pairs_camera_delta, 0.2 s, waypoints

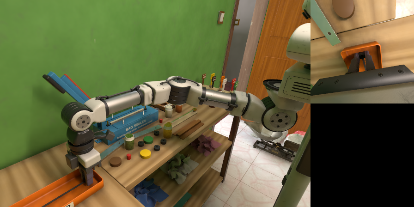R -214 235 600, -4 90 43, 74 32 -59, 17. Base. Camera 495, 4 -91 -42

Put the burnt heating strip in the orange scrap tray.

position x=+0 y=+5 z=+2 rotation rx=-0.1 ry=+0.0 rz=+0.1 grip=-8
